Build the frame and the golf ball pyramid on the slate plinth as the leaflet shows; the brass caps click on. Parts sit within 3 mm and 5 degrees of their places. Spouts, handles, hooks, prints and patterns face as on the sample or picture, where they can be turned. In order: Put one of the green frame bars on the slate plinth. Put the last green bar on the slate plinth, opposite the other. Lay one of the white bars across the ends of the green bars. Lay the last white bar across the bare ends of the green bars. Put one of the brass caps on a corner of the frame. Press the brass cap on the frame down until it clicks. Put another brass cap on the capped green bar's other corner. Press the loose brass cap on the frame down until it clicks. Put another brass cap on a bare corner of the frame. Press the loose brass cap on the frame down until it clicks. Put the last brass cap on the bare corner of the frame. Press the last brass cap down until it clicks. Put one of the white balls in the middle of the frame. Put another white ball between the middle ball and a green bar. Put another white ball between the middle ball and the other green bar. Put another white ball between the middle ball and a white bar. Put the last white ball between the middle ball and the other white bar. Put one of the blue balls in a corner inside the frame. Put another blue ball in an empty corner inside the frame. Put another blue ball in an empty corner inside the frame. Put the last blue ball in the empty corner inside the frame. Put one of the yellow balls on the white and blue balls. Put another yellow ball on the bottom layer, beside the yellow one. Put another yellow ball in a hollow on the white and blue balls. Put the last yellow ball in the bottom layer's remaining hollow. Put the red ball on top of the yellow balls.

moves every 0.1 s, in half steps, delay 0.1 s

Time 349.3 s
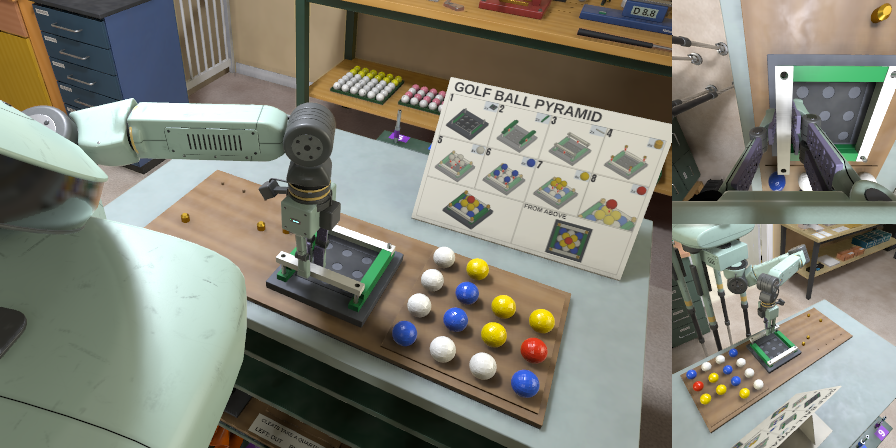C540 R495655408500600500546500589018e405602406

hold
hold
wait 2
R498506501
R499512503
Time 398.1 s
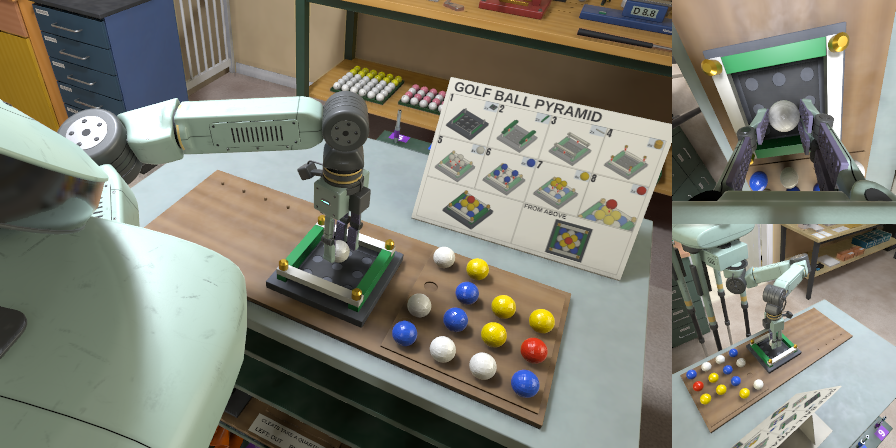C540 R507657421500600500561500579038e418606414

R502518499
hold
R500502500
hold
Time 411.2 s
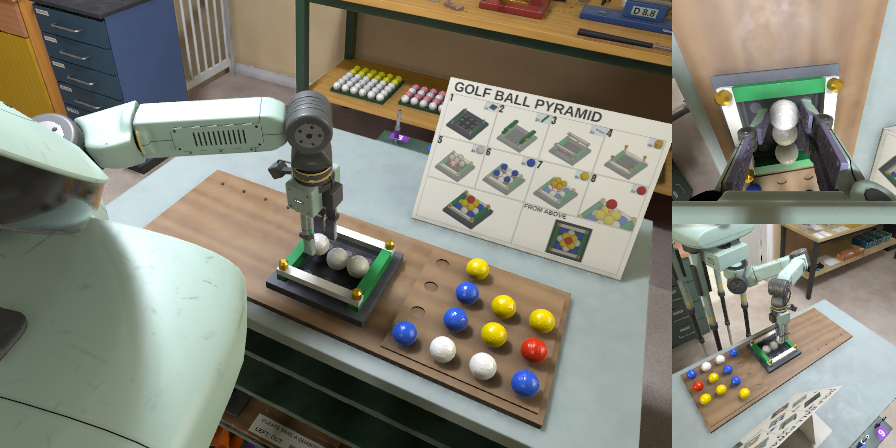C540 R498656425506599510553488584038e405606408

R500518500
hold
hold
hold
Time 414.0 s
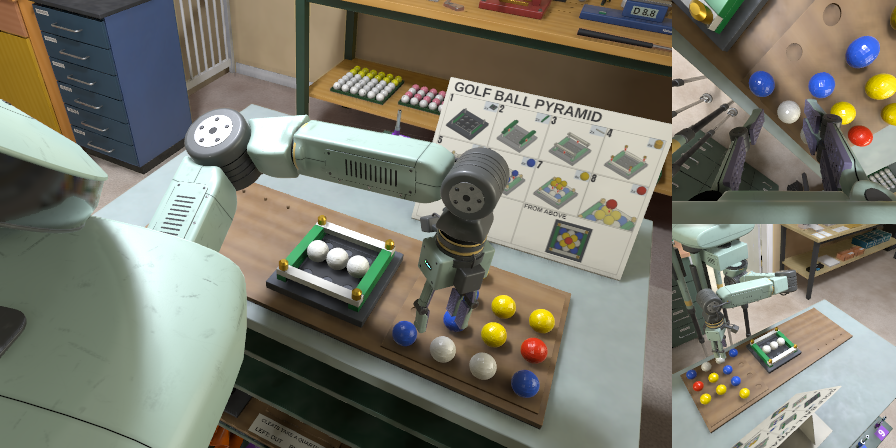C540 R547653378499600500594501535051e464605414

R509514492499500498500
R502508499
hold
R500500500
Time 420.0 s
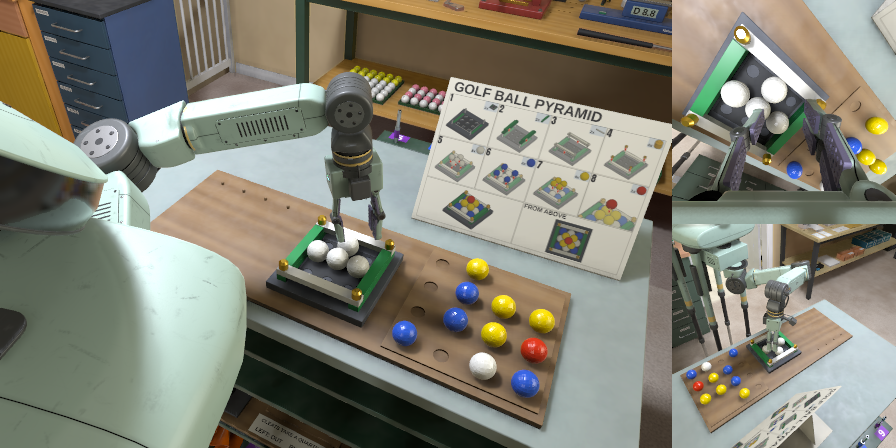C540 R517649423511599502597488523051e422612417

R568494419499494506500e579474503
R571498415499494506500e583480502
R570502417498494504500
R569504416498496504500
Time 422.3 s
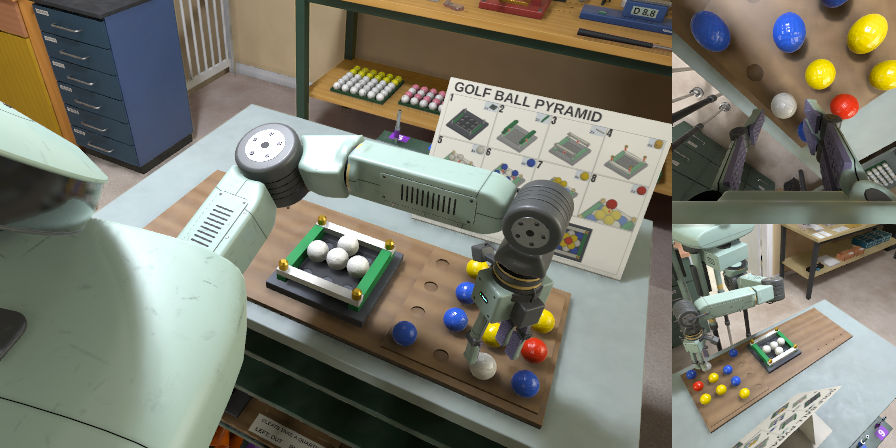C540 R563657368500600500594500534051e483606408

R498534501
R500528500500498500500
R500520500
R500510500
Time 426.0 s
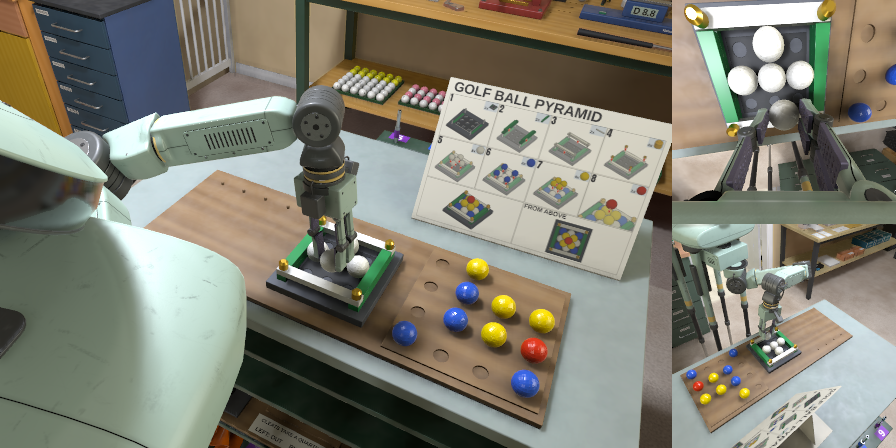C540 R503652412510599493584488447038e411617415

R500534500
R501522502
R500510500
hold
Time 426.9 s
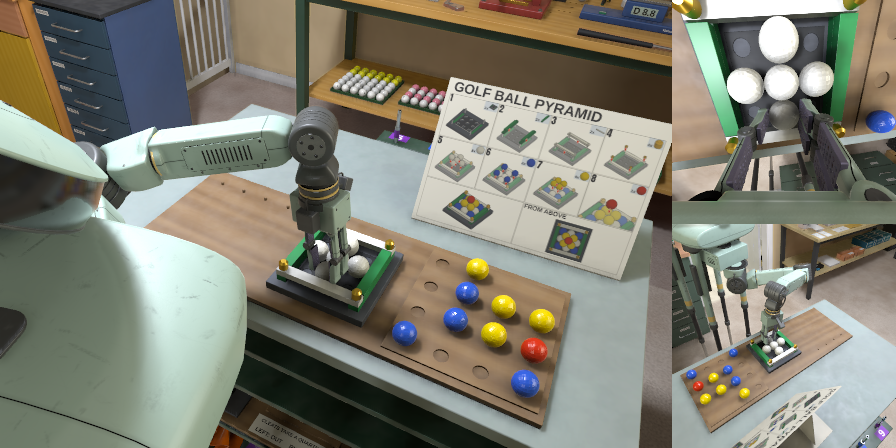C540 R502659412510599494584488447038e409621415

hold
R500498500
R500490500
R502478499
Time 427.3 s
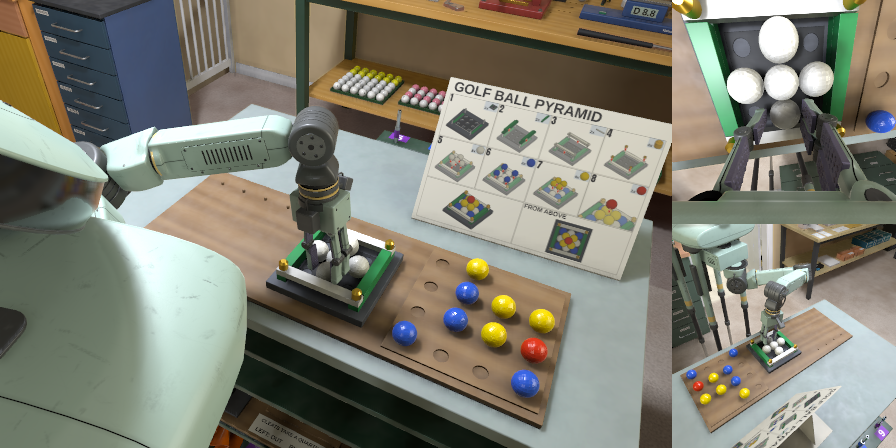C540 R502659412510599494584488447044e409621415

R506464494
R513454487500500500507
R528460477501494502500
R539472465502488503500
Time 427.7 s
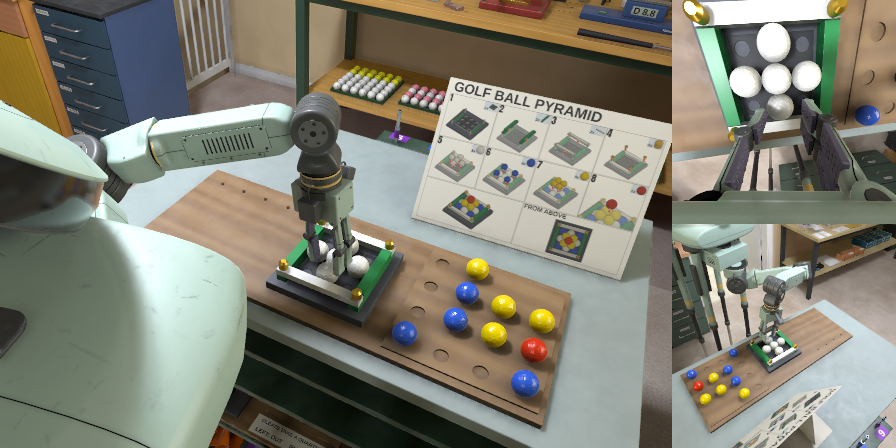C540 R504652411510599494584488447044e411617415

R553484453503480505500
R563492444503474508500
R569500437503472508500e583456502
R571506436502472506500e589466501
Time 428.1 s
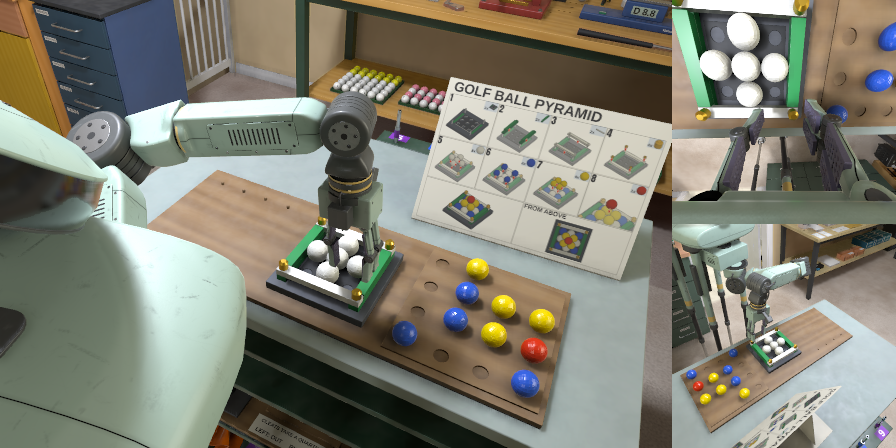C540 R514648401506600497591493459051e423606415

R567512439503472508500e595488506
R558514447503474508500e587498505
R548522453501482504500e569500500
R537524466500490500500e548500497
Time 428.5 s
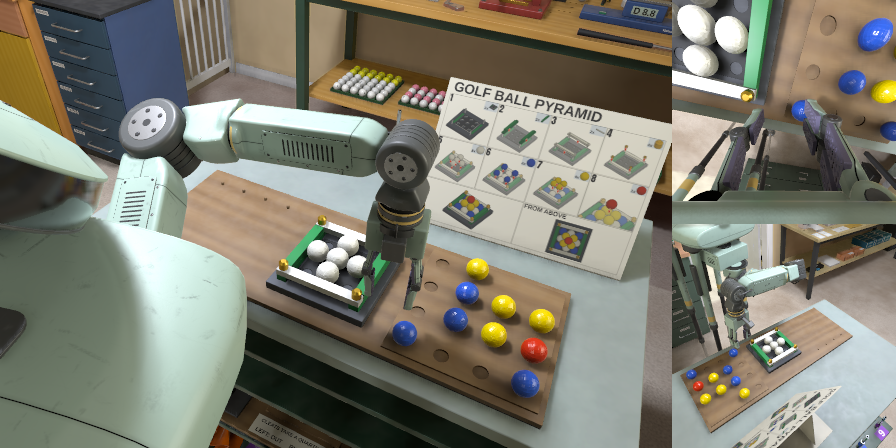C540 R529650388500600500598500479051e443602416

R523524480
R511520491500500500500
R504514495
hold
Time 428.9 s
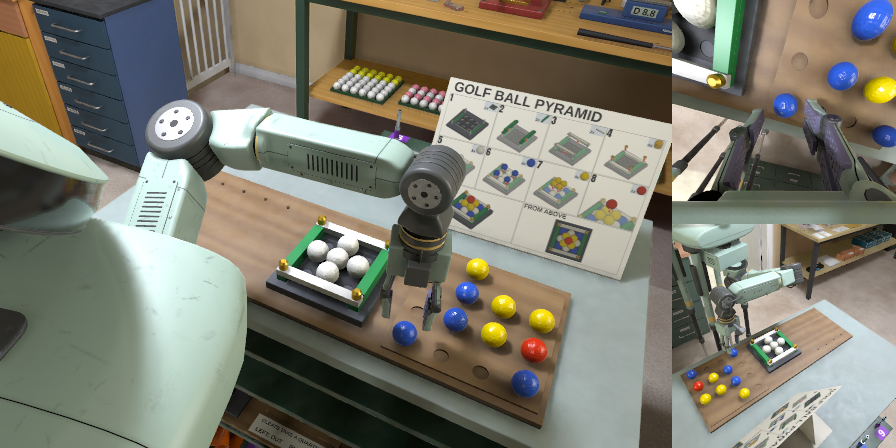C540 R534655383500600500599500483051e451603416

hold
hold
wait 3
R500508500
R501516502
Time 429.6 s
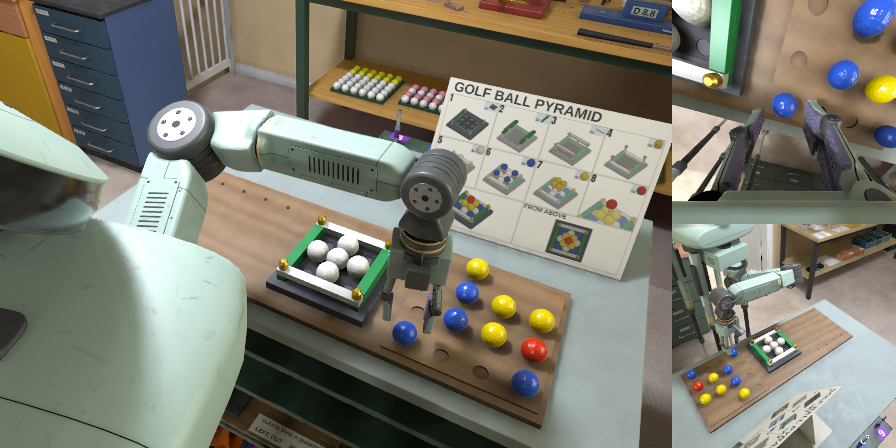C540 R534656383500600500599500483051e451603416

R501526502
R502532499
R502530499
R500522500
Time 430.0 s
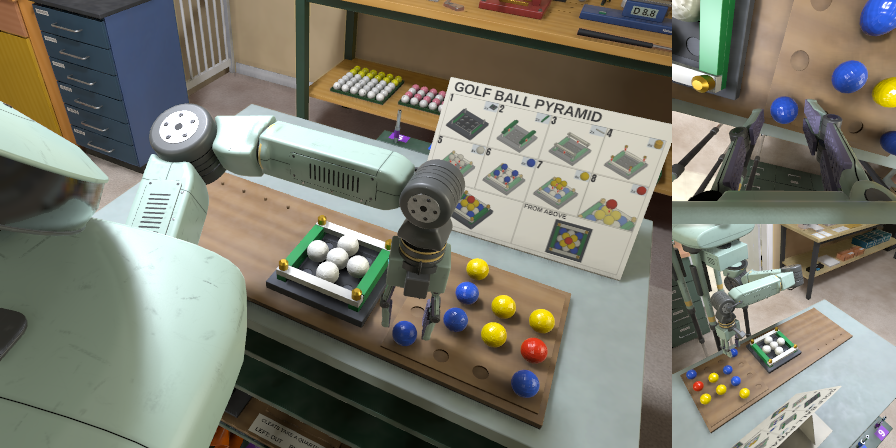C540 R535661383500600500599500483051e451605417

hold
hold
R500500500
R500500500500500500460
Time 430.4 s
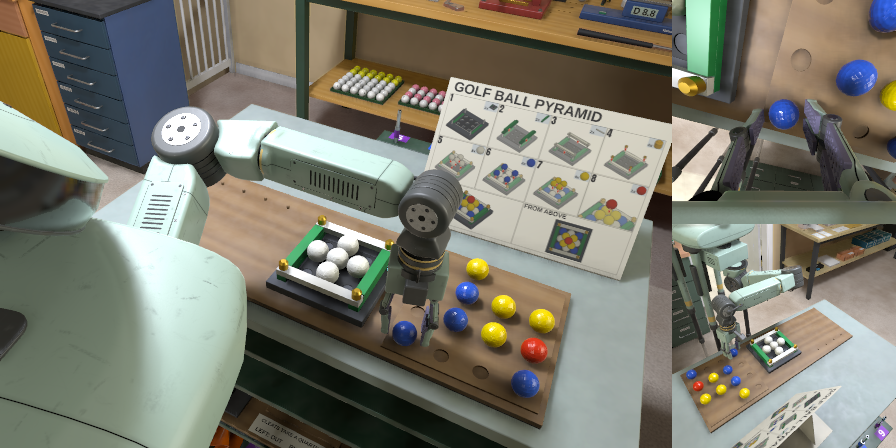C540 R535664383500600500599500483051e451606417

R500500500500500500460
R500500500500500500460
R500500500500500500460
R500500500500500500461
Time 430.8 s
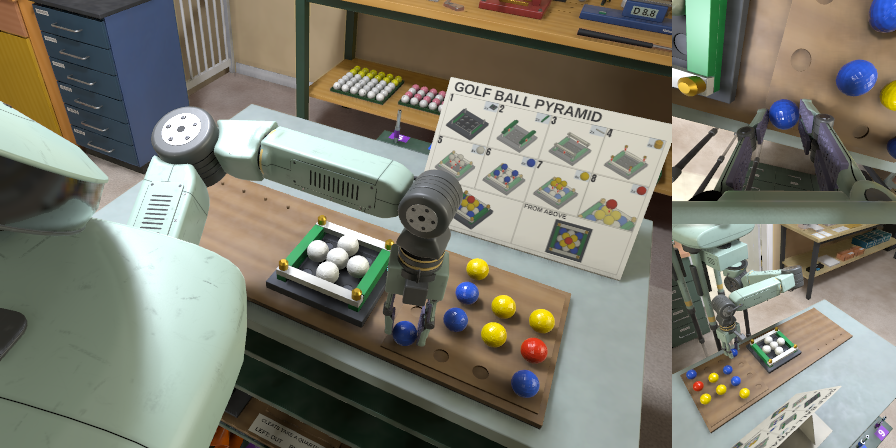C540 R535664383500600500599500483039e451606417

hold
hold
hold
hold
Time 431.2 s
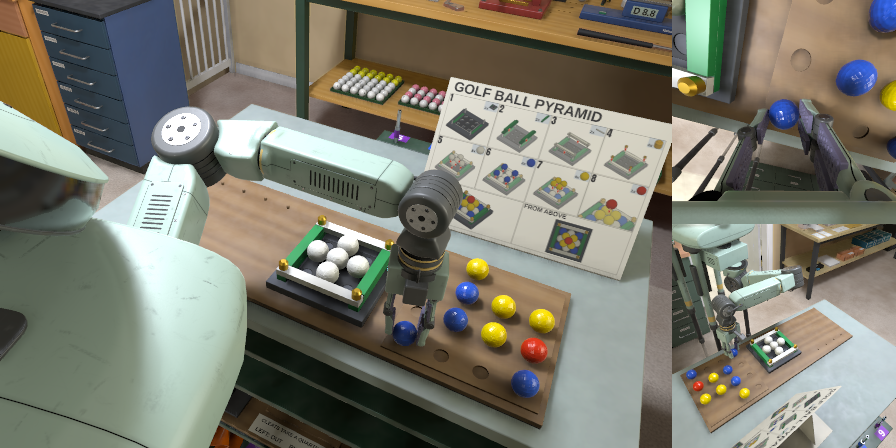C540 R535664383500600500599500483038e451606417

hold
R498494501
R498484504
R496472515
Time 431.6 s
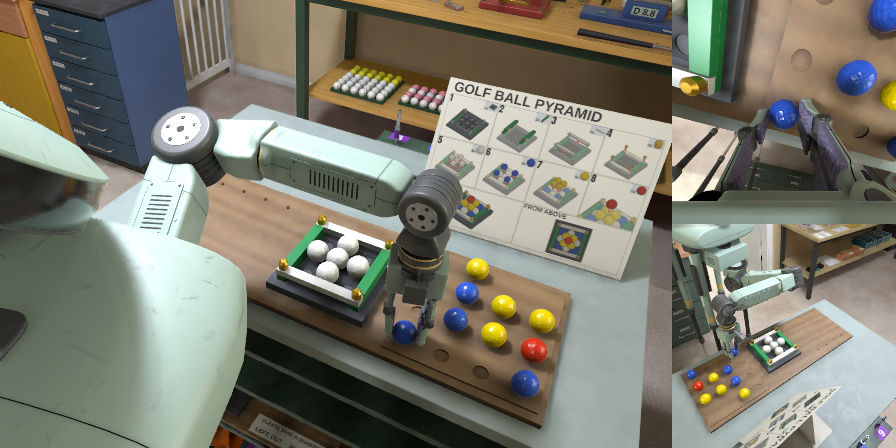C540 R534663383500600500599500483038e451606417

R491462530499498498500
R485460546501490497500
R480462561501478494500
R477466573500470493500
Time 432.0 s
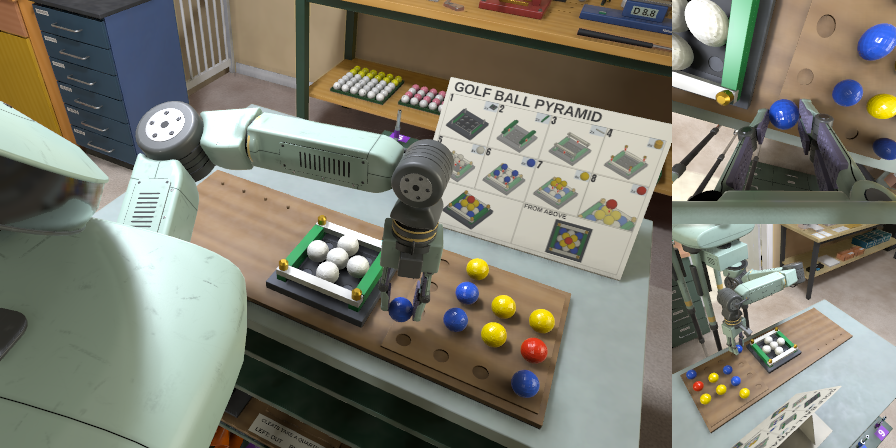C540 R532655391501600500599499488038e446604416

R472470584499468491500e442504500
R469472590500466493500
R469478590502466492500
R474484580503468493500
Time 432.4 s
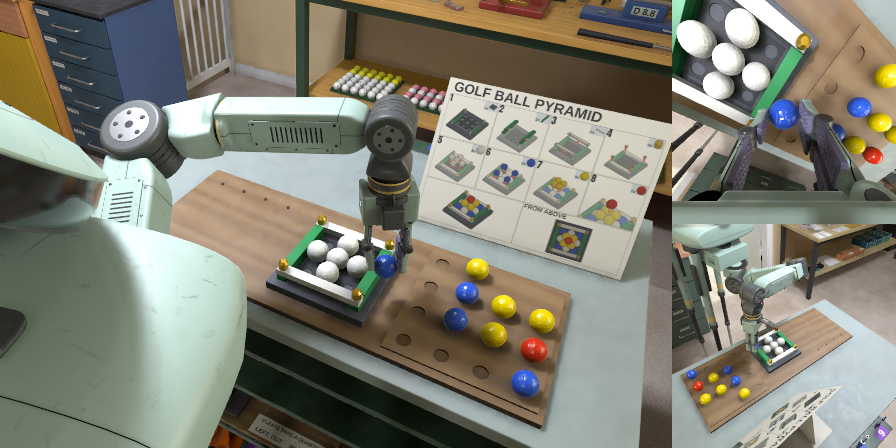C540 R526649409507600500599493513038e434603416

R480494564503472493500
R484508549502480496500
R486522543
R491530533
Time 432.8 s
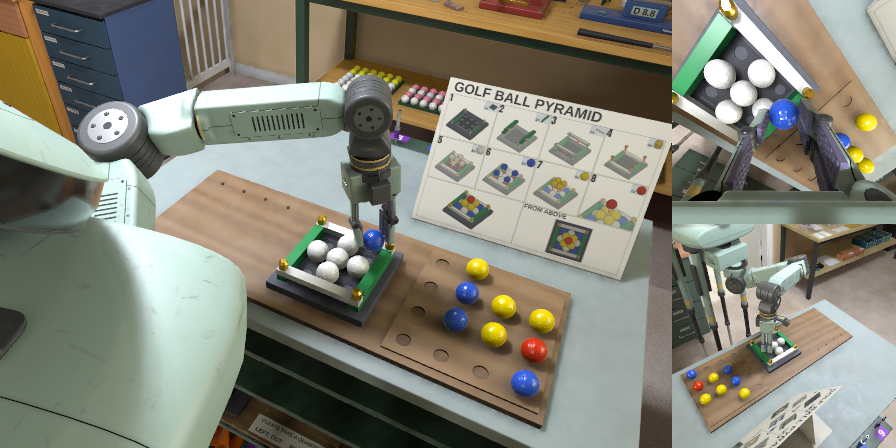C540 R522649422511599504595488530038e427604415

R496528515
R498520504502500499500
hold
R500502500
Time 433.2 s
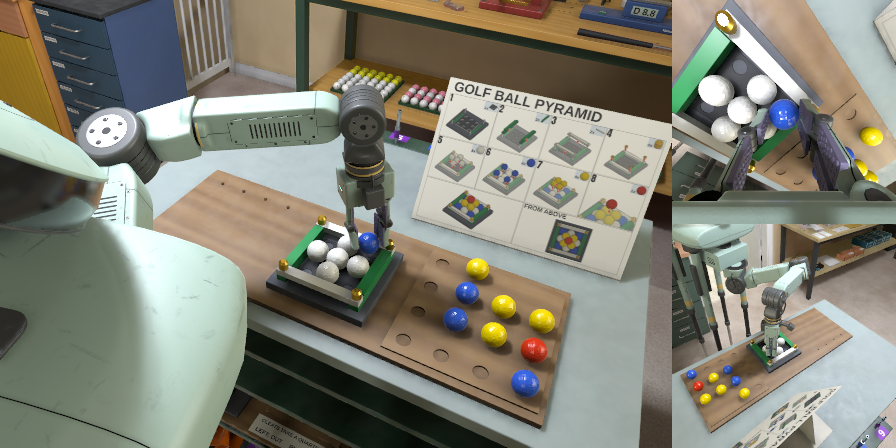C540 R521654426511599504595488530038e425607416

hold
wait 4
R501508497
R502514496
R502520499
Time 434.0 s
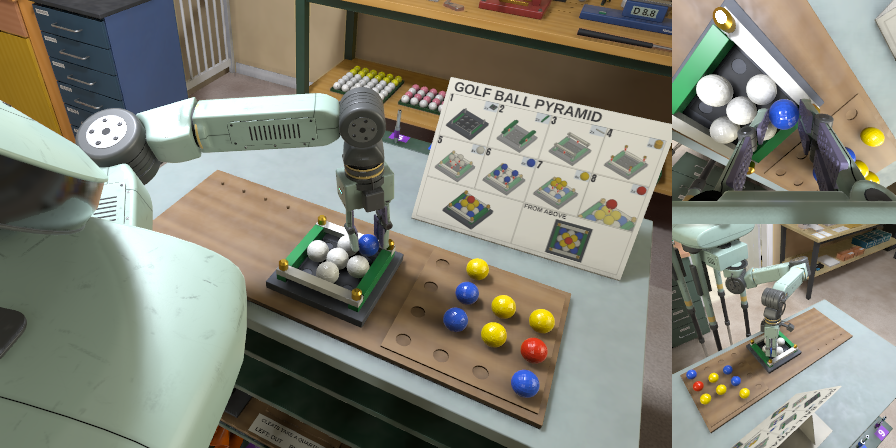C540 R521655425512599504595488530038e424607416

R500520500
R500518500
R500512500500500500510
R500506500500500500505
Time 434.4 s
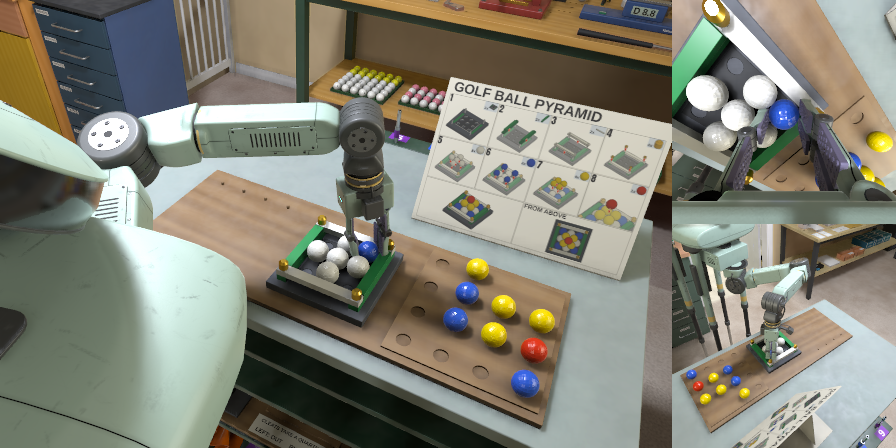C540 R521659425512599504595488530038e424609416

hold
hold
R500498500
R500488500
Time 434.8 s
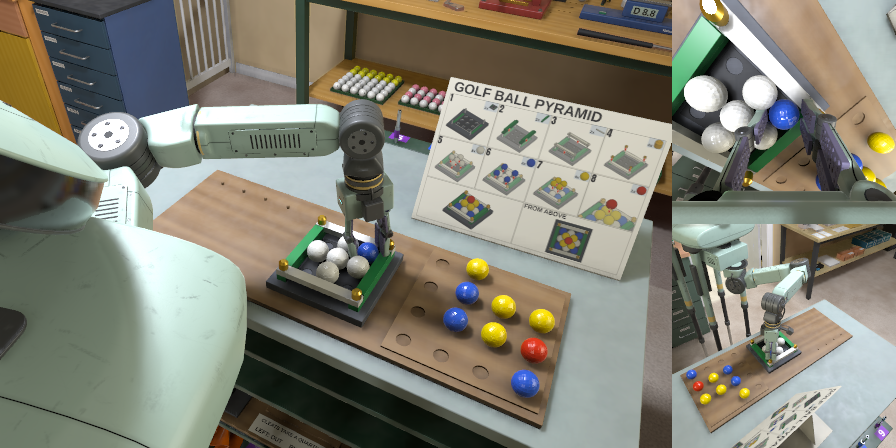C540 R521660425512599504595488530043e424609416

R500474500
R504462495e508488497
R508456490500500500508e513488498
R518466483498506501500e523486499
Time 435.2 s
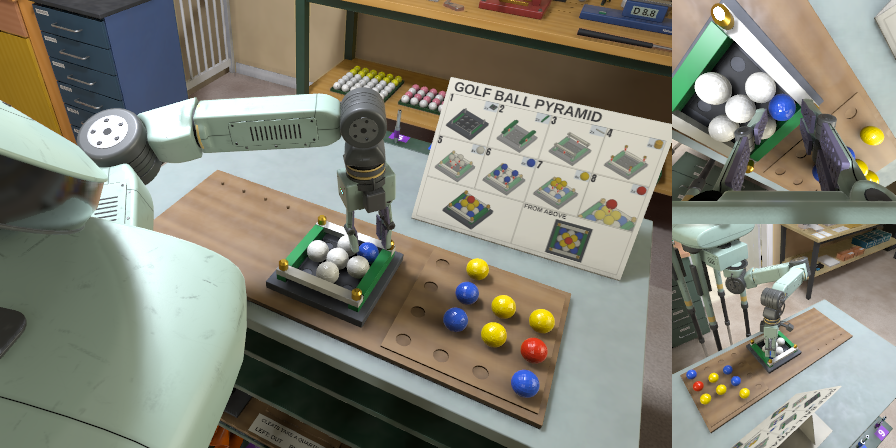C540 R521653424512599504595488530043e425607416

R528480474499512503500e532488501
R538488463501522504500
R544492458501532504500
R548496453499536506500
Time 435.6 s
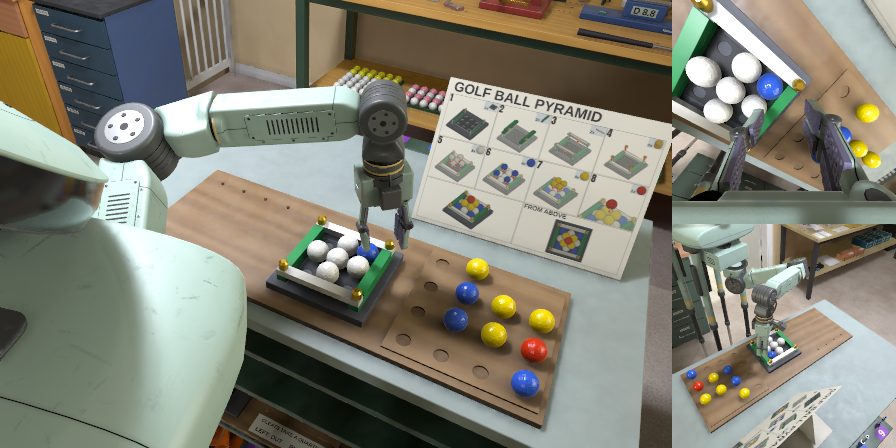C540 R528649418510599503598490518051e432605416

R552498448499538506500
R556500446499538506500
R556504446499538506500
R553506450502536506500
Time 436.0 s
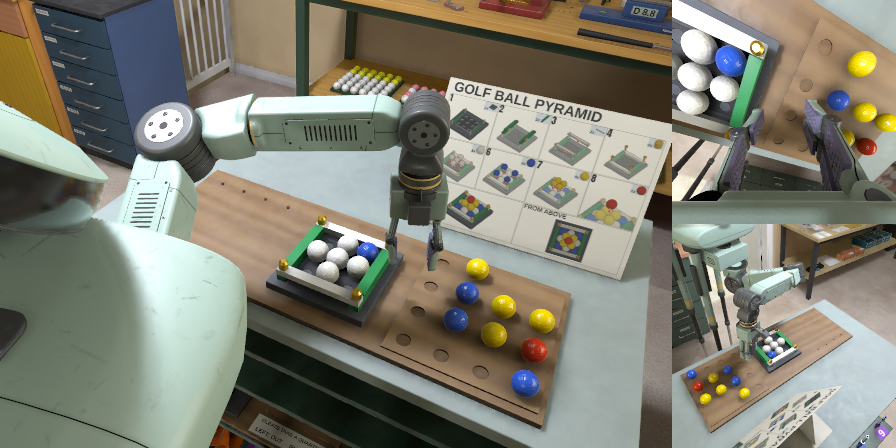C540 R539649407505600499599494490051e446604417

R548506453503538505500
R543508457501538504500
R538512463501534504500
R537516466501524502500
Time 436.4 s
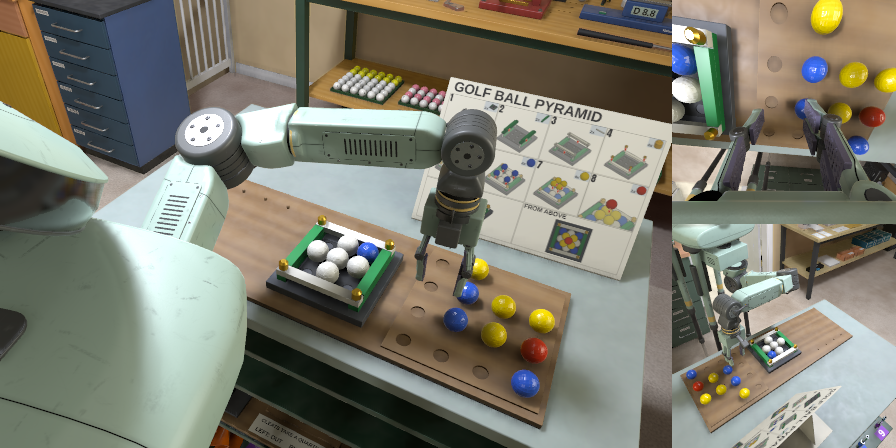C540 R550650397501600499593499463051e460605415

R536520464501514502500
R527522475
R516522487
R506514494499500498500
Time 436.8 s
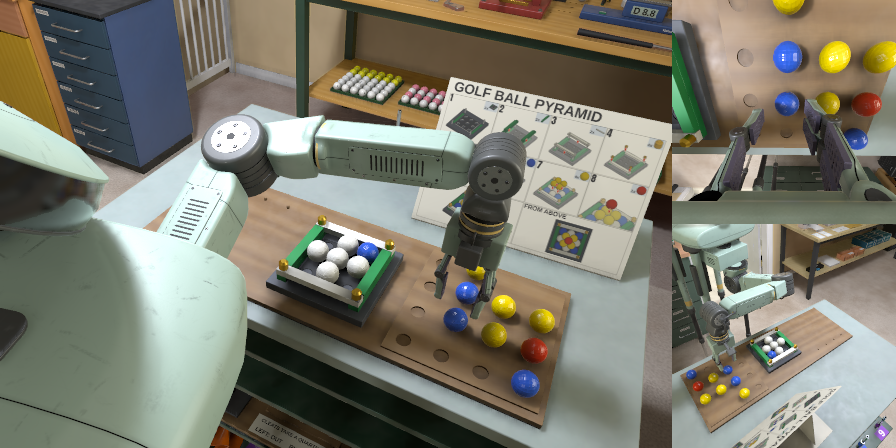C540 R556655391499600500589501454051e470606413

R501508497
R500502500
hold
hold
hold
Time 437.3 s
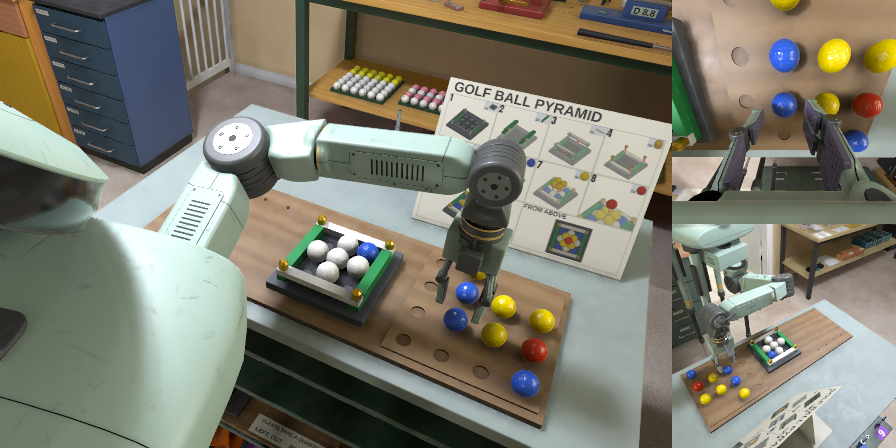C540 R557656391500600500589500454051e470607414

hold
R501506502
R501514502
R503528501
R503534501
R500530500
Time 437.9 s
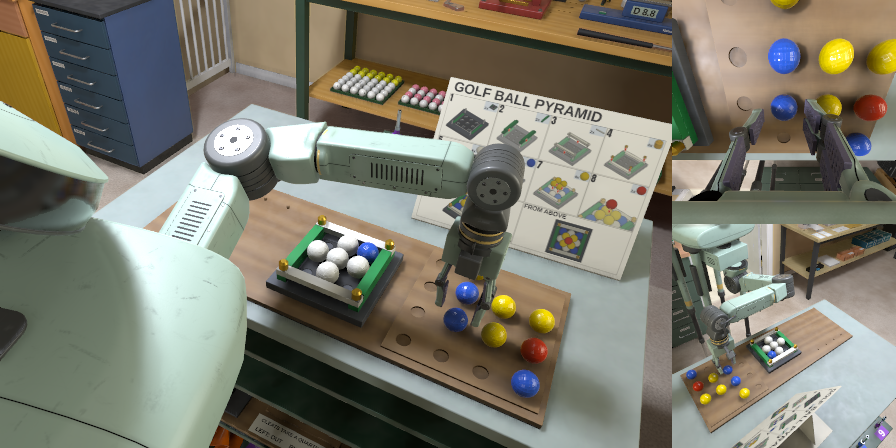C540 R557659391500600500589500454051e470609414

R500520500
R500510500
hold
hold
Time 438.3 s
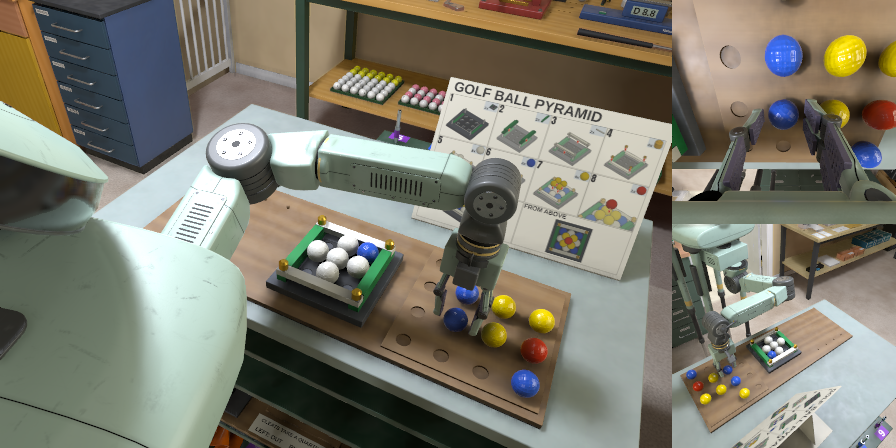C540 R557664391500600500589500454051e470611415

R500498500500500500460
R500498500500500500460
R500500500500500500460
R500500500500500500460
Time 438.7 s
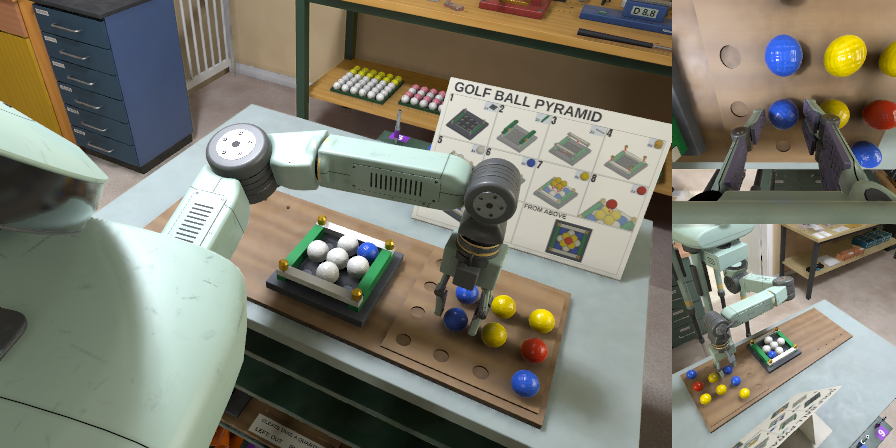C540 R557664391500600500589500454045e470611415

R500500500500500500461e501506502
Re501506502
hold
hold
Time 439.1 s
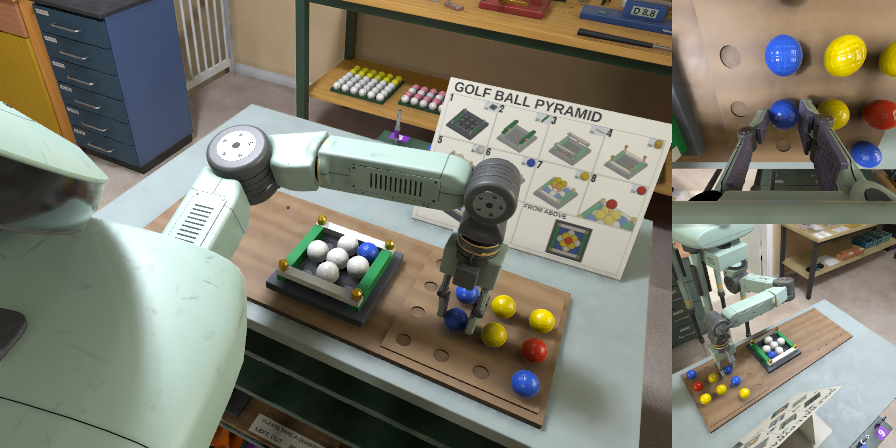C540 R557664391500600500589500454038e470612415

hold
R498490501
R492480503
R478470507
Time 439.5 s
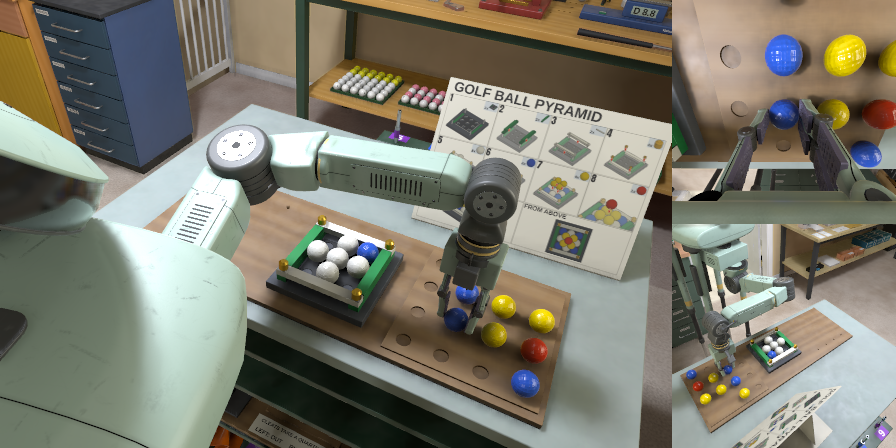C540 R557663391500600500589500454037e470611415

R466466513500502500500
R459470515499514498500
R459478515499524498500
R456482517496532498500
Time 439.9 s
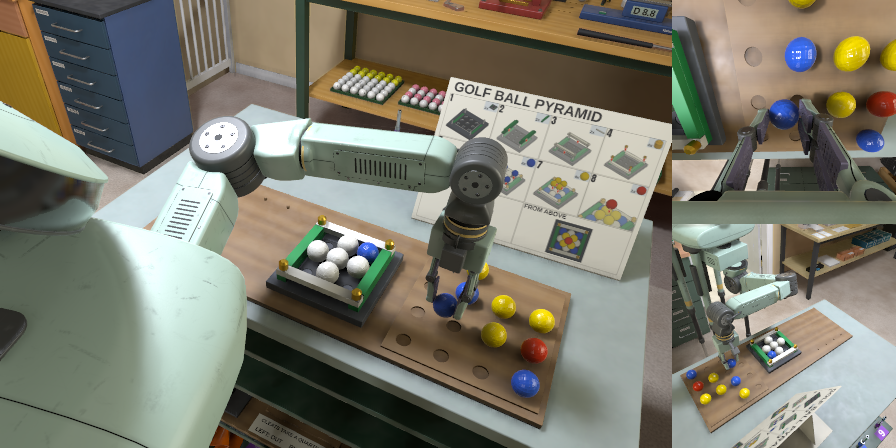C540 R551657393501600500587499450037e463609416

R450484519495534496500
R442484522495534496500
R439484524496534498500
R436484526496536498500
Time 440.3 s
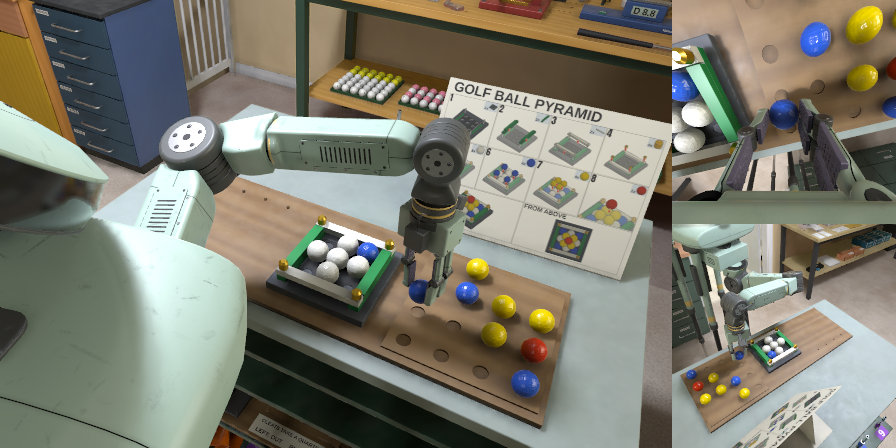C540 R540653397504600496572495431037e451611419

R435488524496536498500e433510504
R437490525496536498500e434500498
R442492522494536499500e440502497
R452496518494534499500e451500494
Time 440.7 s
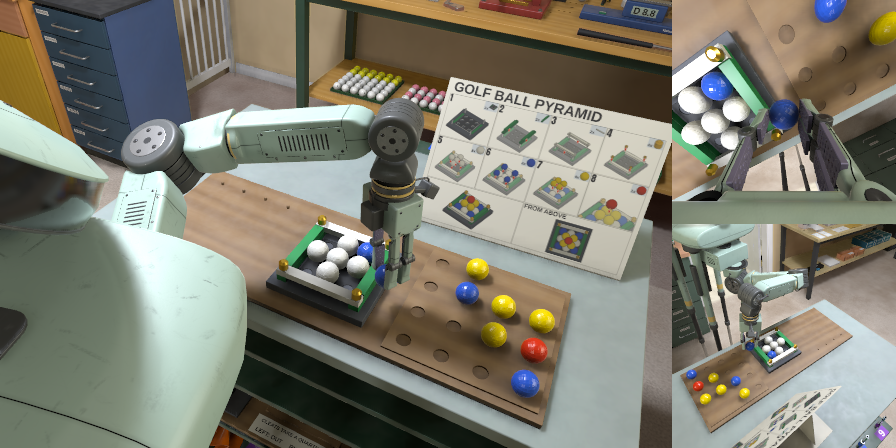C540 R526650403505600493551491414037e437613420

R456500517496532498500e454496492
R456506517497520499500e457500493
R458514516498508501500
R472522512
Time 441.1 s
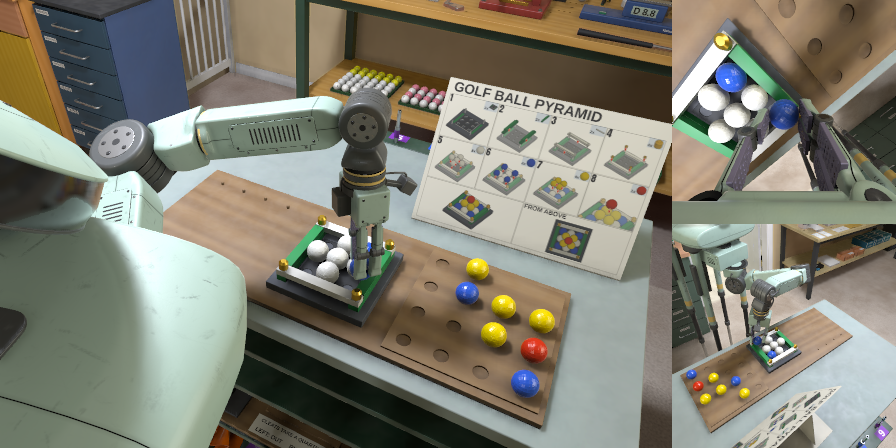C540 R516650407504599489531488406037e426613418

R487522506
R498514501
hold
hold
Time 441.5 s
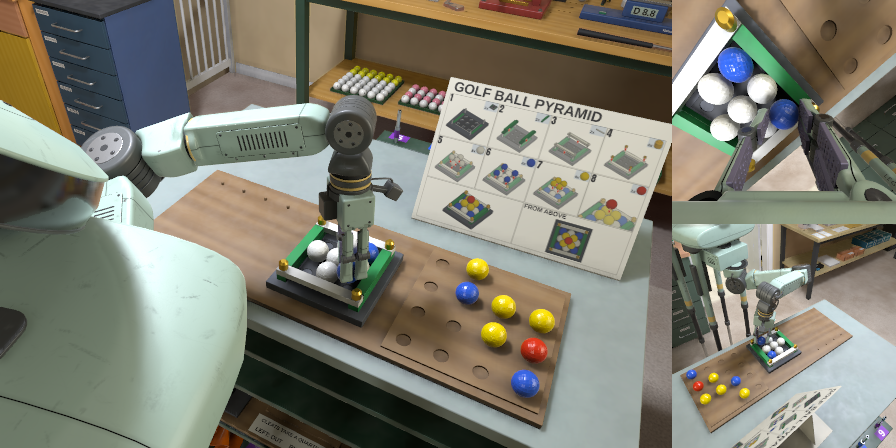C540 R512654408503599488530488406037e422616418

R500500500
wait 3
R500506500
R500514500
R499520498
R500520500
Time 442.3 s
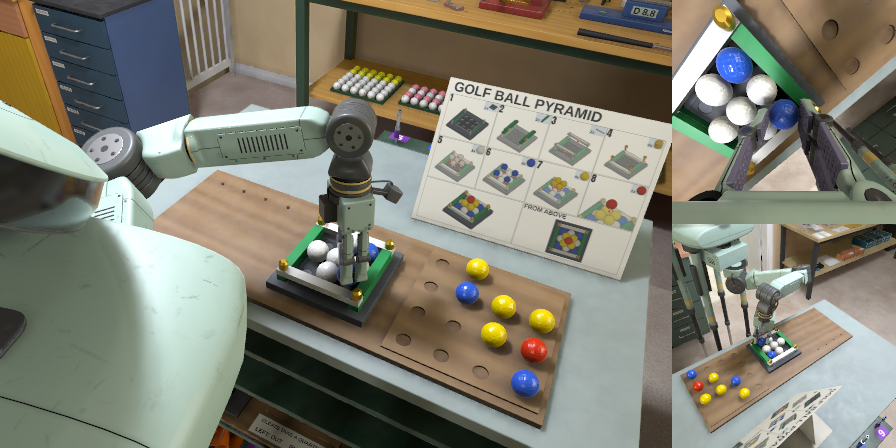C540 R512656408503599488530488406037e422616418

R500516500
R500512500500500500510
R500506500500500500506
hold
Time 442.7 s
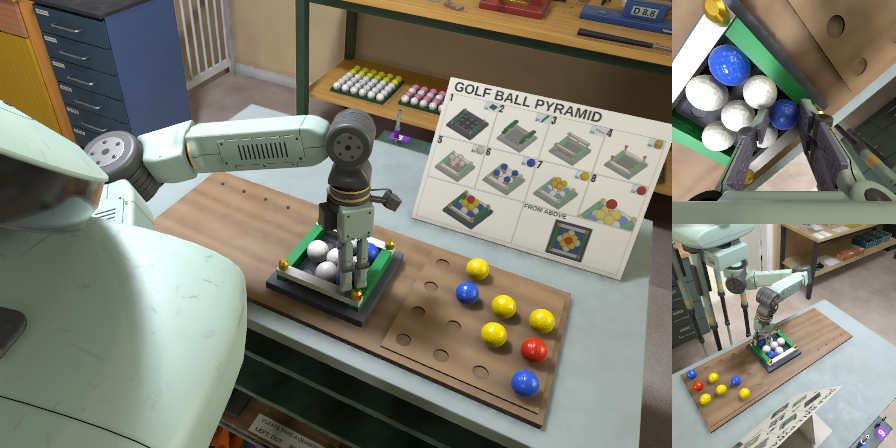C540 R512659408503599488530488406038e422618419

hold
R500498500
R500488500
R502476499
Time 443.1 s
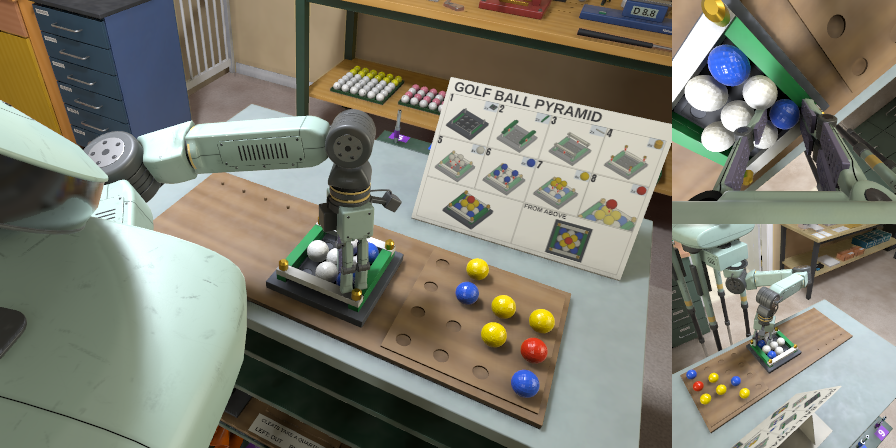C540 R512659408503599488530488406044e422618419

R506462498
R512456499502502499507
R526466499502506499500
R542478498503512501500
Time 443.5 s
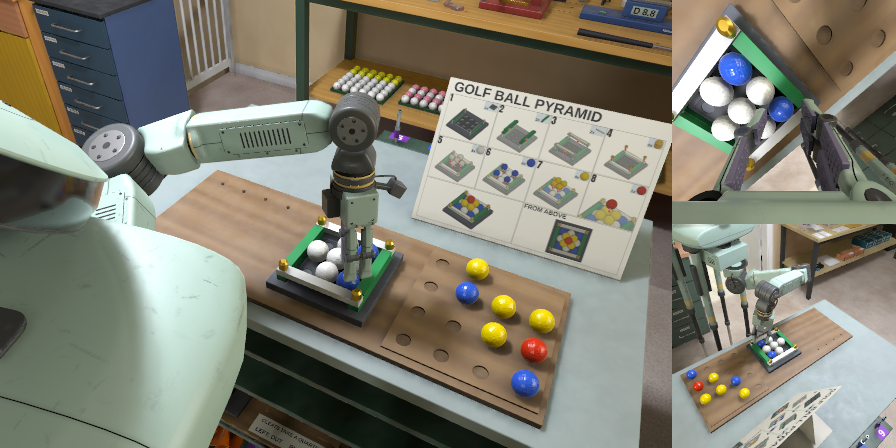C540 R514651408504599489529488405044e423615418

R554488498503522501500
R563492497506532501500
R571496498506536501500
R580498497507538500500
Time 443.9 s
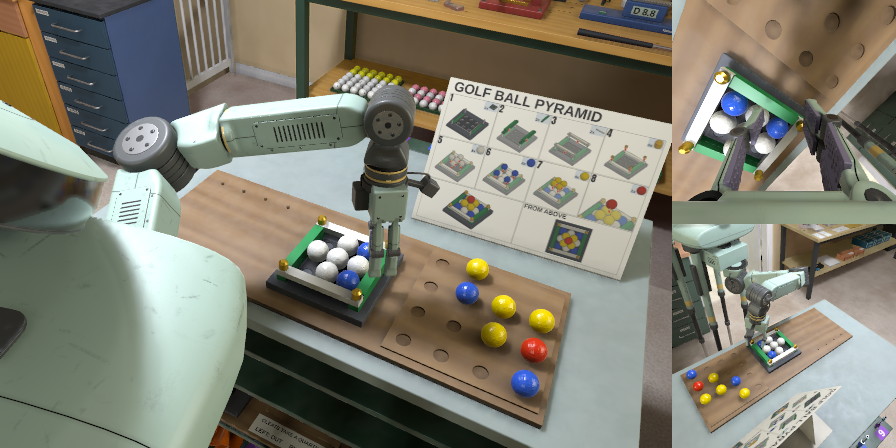C540 R526648407501600491511491401051e436612419

R582502496507538500500
R583504495506538498500
R580506497506538498500
R574506499508538497500
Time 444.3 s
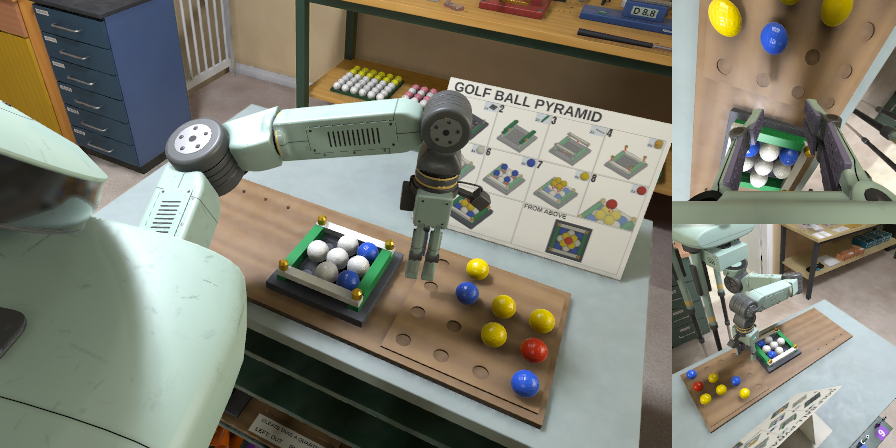C540 R543649407499600495483495402051e455611419

R565508497507538496500
R557510498505536497500
R557518498503526498500
R554522498503512498500
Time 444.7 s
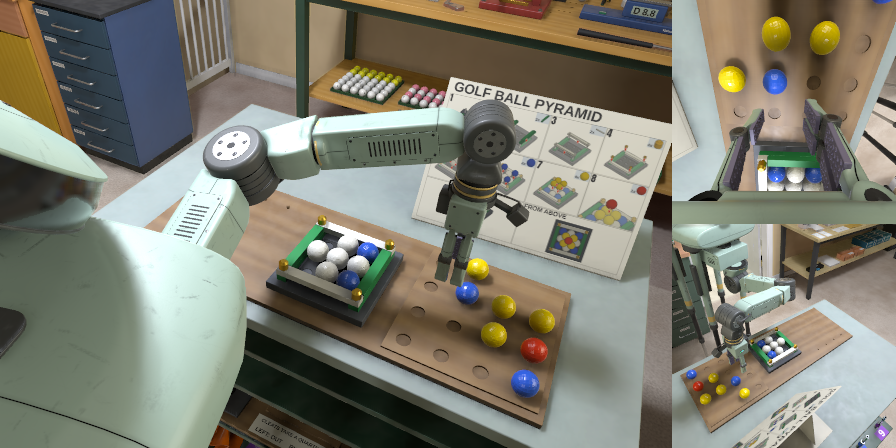C540 R557651406499600499457499410051e469612416

R539524498
R522522500
R507514500
hold
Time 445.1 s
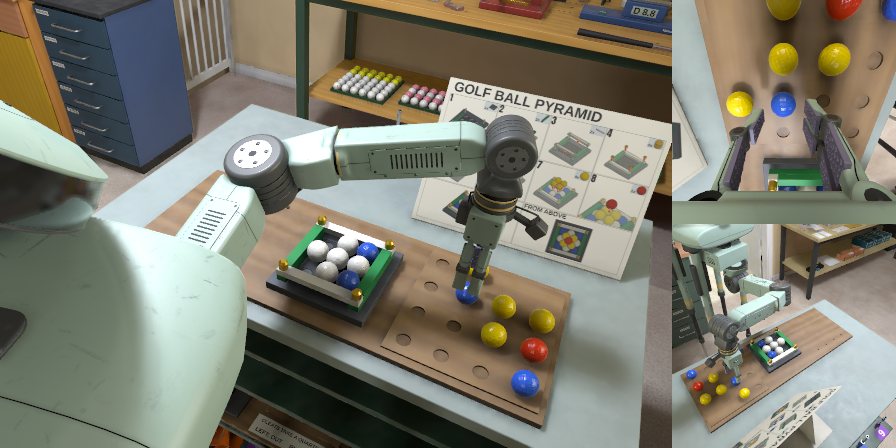C540 R564656406500600500454500411051e477614414

R500502500
hold
hold
R500498500500502500500
hold
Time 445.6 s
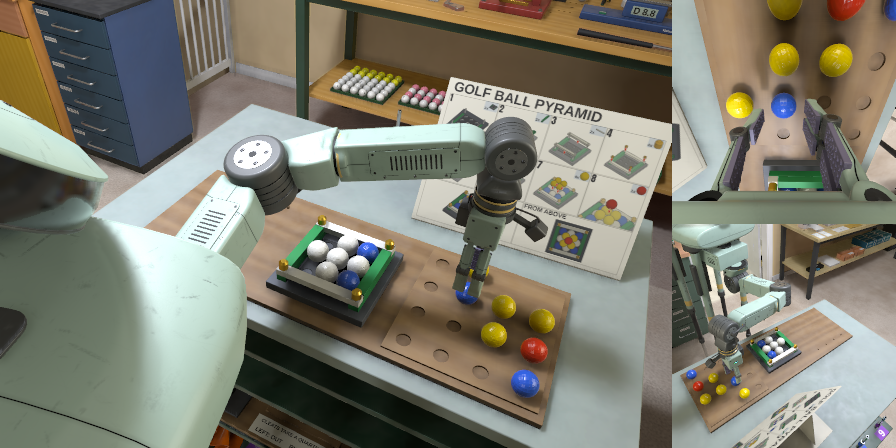C540 R565656406500600500455500411051e477615414

R500500500
hold
hold
R500506500
R502514499
